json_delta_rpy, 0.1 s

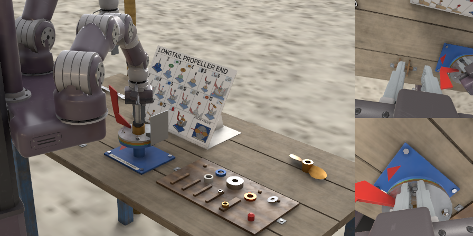R 407 206 105, 0 0 -100, 91 -41 0, 13. L 401 414 307, 0 0 -100, 26 -96 0, 30. Base. Camera -368 -1420 945, 45 79 -42, 87 -50 0

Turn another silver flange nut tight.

{"right": {"position": {"x": 1.4, "y": -0.5, "z": -1.0}, "rotation": {"roll": 0.0, "pitch": 0.0, "yaw": -12.9}, "grip": 0.00}}
